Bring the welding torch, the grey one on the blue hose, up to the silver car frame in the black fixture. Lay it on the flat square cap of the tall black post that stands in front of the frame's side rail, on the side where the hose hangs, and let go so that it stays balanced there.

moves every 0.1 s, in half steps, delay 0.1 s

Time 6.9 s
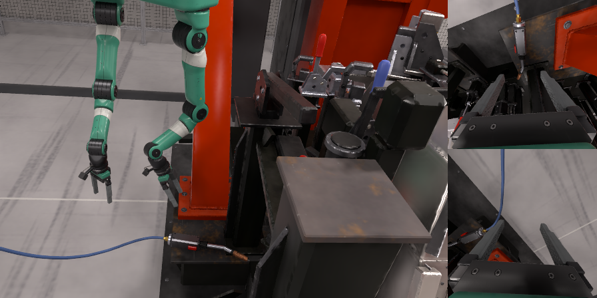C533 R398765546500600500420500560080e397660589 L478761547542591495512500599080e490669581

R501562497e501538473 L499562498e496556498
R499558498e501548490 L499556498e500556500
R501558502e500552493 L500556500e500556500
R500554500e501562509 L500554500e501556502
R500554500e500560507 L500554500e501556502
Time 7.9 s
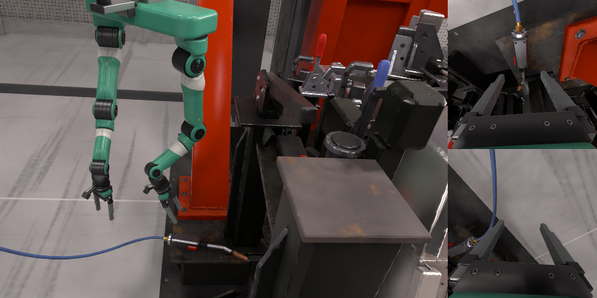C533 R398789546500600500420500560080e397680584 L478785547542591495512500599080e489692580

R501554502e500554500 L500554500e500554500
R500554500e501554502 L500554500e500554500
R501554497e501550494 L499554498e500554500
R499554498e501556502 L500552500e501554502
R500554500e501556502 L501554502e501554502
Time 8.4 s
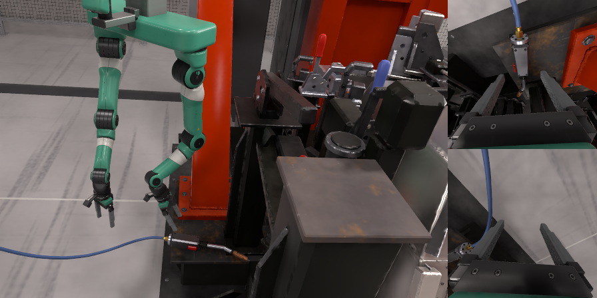C533 R398800546500600500420500560080e397691585 L478796546542591495512500599080e489703580

R500550500e500566519 L501550502e502554503
R500542500e501576538 L500542500e506554506
R501528502e500560533 L500528500e506540506
Re500534519
hold
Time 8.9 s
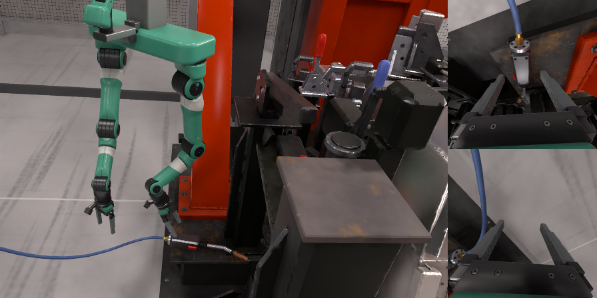C533 R398810546500600500420500560080e397705589 L478805547542591495512500599080e490714581

R500502500
hold
hold
L509518499500502500500
L518538495
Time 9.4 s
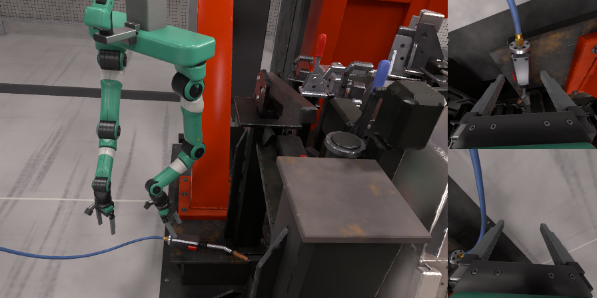C533 R398810546500600500420500560080e397706589 L478806547542591495512500599080e490715581

L532562491
L538576489500502500500
L538576492
L532566494
L524552496
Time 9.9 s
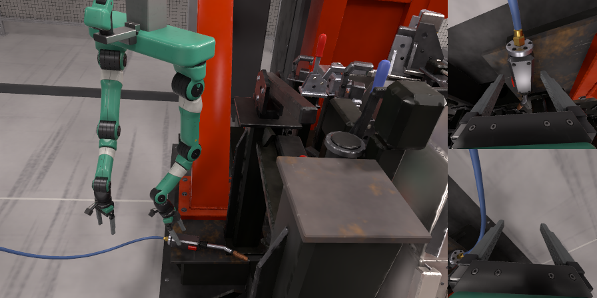C533 R398810546500600499420500560080e397706589 L484817545542590495513500599080e485716577

L518540498
L513530498
L510520501
hold
hold
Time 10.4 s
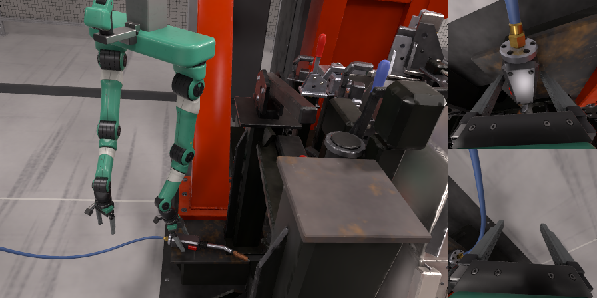C533 R398810546500600499420500560080e397706589 L488826545542591494513500599080e478715570

R500500500 L500502500
hold
hold
hold
L500500500501502502460
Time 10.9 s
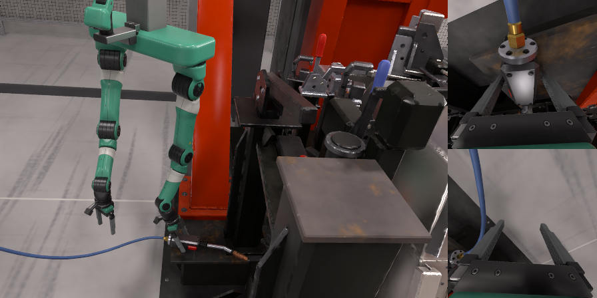C533 R398810546500600499420500560080e397706589 L489827545542591494514500599080e478715569

L500500500501502502460
L500500500500500500460
L501500502500500500460
L500500500500500500460
L500500500500500500490
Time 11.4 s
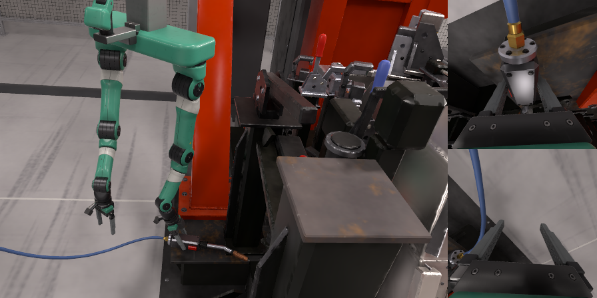C533 R398810546500600500420500560080e397706589 L489827545542591494514500599052e478715569

L500500500500500500490
L500500500500500500490
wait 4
L499488498
L498474497
L493454490499500498500
L491434482
L484414468498504494500
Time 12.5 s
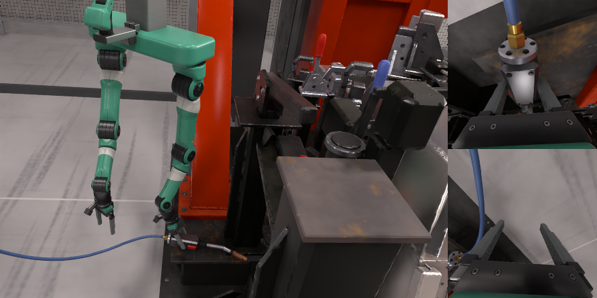C533 R398810546500600500420500560080e397706589 L488824545540591495513499599051e481716573

L474400453
L464394440498504494500
L456394433498504494500
L450388427
L446392421498506497500
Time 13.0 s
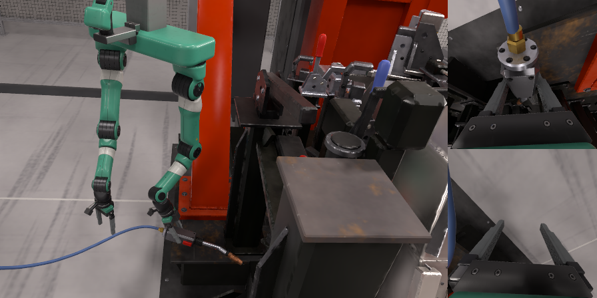C533 R398810546500600500420500560080e397706589 L482806536542591494515499599052e485715579

L444402417498506497500
L441416412498506497500
L437426407498506497500
L436436405498506497500
L443452416498506497500
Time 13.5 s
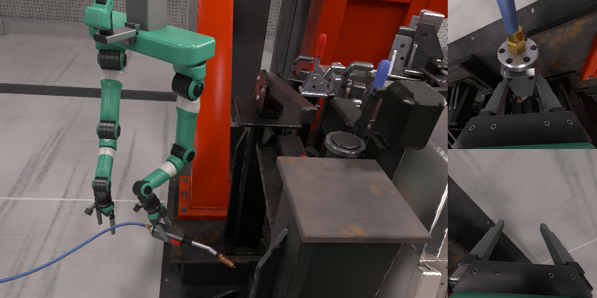C533 R398810546500600500420500560080e397706589 L471788520543590492519499598052e478715570

L455466431497506499500
L472478456497504499500
hold
hold
hold
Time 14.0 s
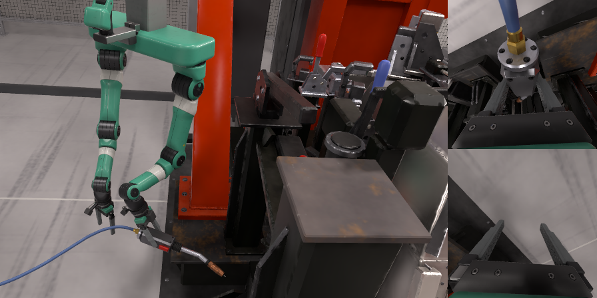C533 R398810546500600499420500560080e397706589 L463782507543590491522499597052e470713559

hold
hold
L498492497496500498500
hold
hold
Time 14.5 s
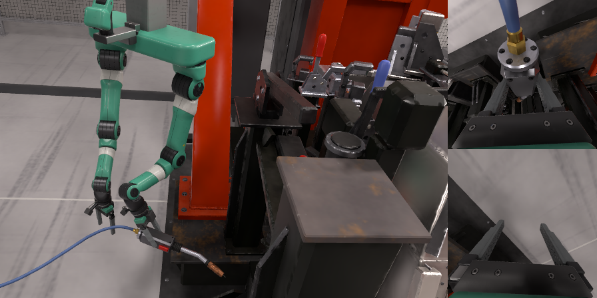C533 R398810546500600500420500560080e397706589 L462782507543590491522499597052e470713559

hold
hold
hold
hold
hold
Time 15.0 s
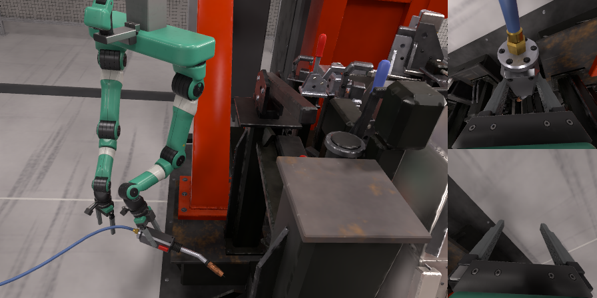C533 R398810546500600500420500560080e397706589 L462782507544589490522500597052e470713559

hold
hold
hold
hold
hold
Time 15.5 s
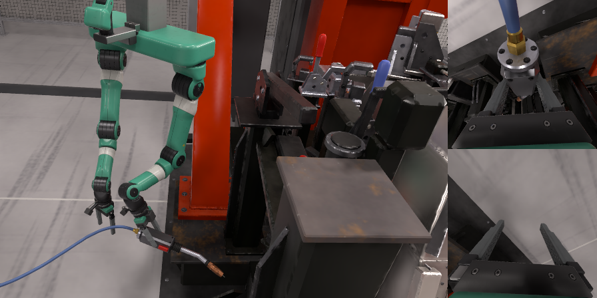C533 R398810546500600500420500560080e397706589 L462782507544589490522500597052e470713559

hold
hold
L499492496493500500500
L499492496487498502500
L499492496476496504500
L499492498468492506500
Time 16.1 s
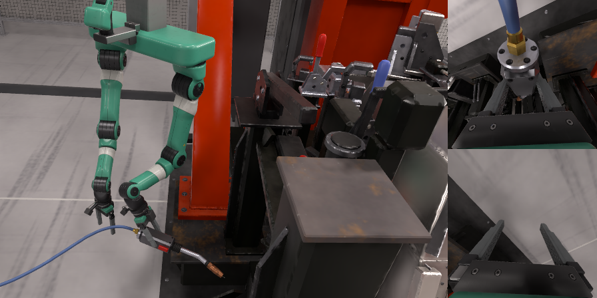C533 R398810546500600500420500560080e397706589 L462782507543589487522504597052e471714560

L499492498459490507500
L501492497453490509500
L499492496452490510500
L499492496450490511500
L498492497451490513500
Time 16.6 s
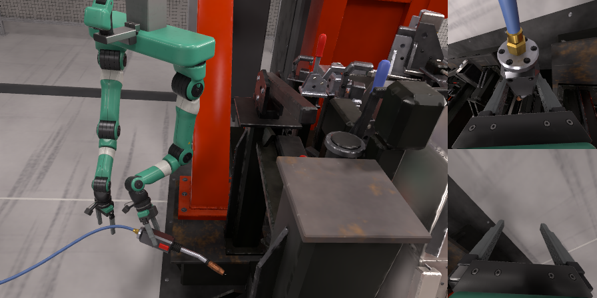C533 R398810546500600500420500560080e397706589 L462782507540585465514532594052e477715570

L498492497450490511500
L498492497450490511500
L499492496452490510500
L499490496450490511500
L499490496453490512500
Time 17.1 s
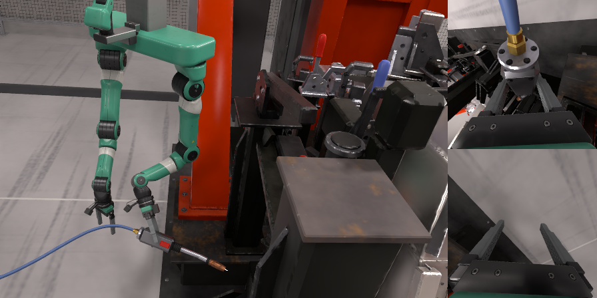C533 R398810546500600500420500560080e397706589 L462782506537572441504562578052e484716576

L501490497456492509500
L501492497465494508500
L501492497
hold
L499492498493500500500
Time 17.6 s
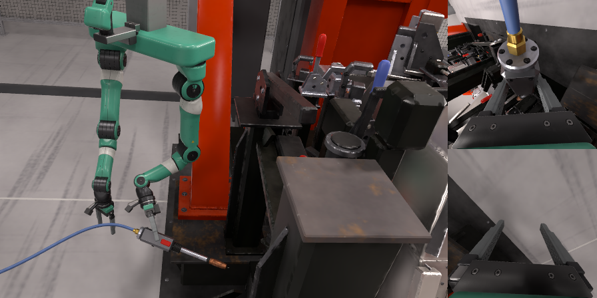C533 R398810546500600500420500560080e397706589 L462782506537559428495579561052e485716576

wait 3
L501492497
hold
R501498497 L501490497
R501494497e501496502 L499486498496500501500
R501486497e501488502 L500480500e504488502
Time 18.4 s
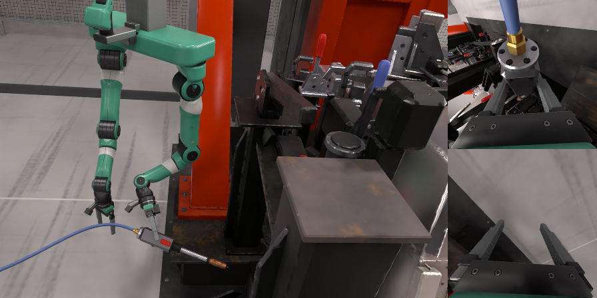C533 R398810546500600500420500560080e397706589 L462781506537558427495579561052e485716576

R501478497e500478500 L499472498e504478502
R501470497e500468500 L499462498e503468501
R501462497e500460500 L501454497e503460501
R501452497e501454502 L501446497e503452501
R501444497e501450504 L499438498e504448502
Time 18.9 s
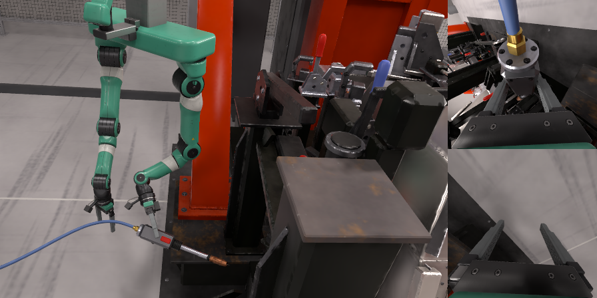C533 R398806546500600500420500560080e397702589 L462777506537558427495580560052e485711576

R500438500e500444500 L499430498e507444503
R499430498e501436490 L499424498e508442505
R499432498e501436490 L499426498e507440503
R501432497e500436493 L499428498e504440502
R501434502e501438497 L499432498e504440502
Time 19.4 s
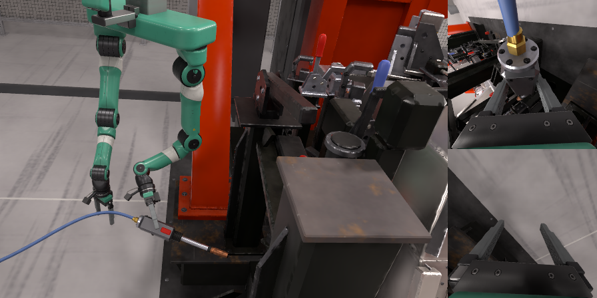C533 R398793545500600500420500560080e397690589 L462764506537558427495580560052e486700576

R501432502e501438494 L499430498e504440502
R501434502e501440497 L499432498e504440502
R500434500e499440498 L501432497e503440501
R501434502e500440500 L501434497e503440501
R501434502e500440500 L499434498e503440501
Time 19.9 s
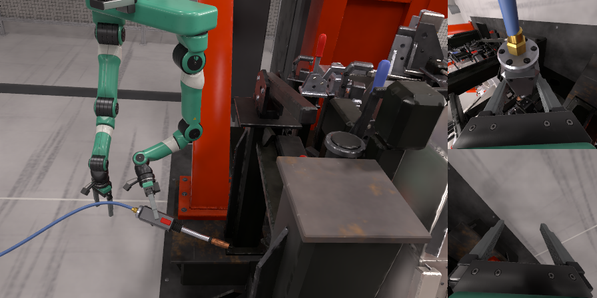C533 R398781545500600500420500560080e397677589 L462751506537558427495580560052e486687576

R501434502e499440498 L499434498e503440501
R500434500e501440497 L499432498e503440501
R500434500e501438497 L499430498e504440502
R500432500e499438496 L499430498e504440502
R501436502e500440500 L499434498e503440501
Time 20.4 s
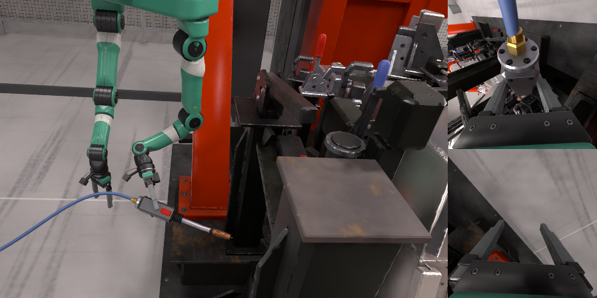C533 R398769545500600500420500560080e397665589 L462739506537558427495580560052e486675576

R501434502e500440500 L499434498e503440501
R501434502e499440498 L499432498e504440502
R500432500e499438496 L499430498e504440502
R500432500e499438496 L499430498e504440502
R500432500e499438496 L499430498e504440502
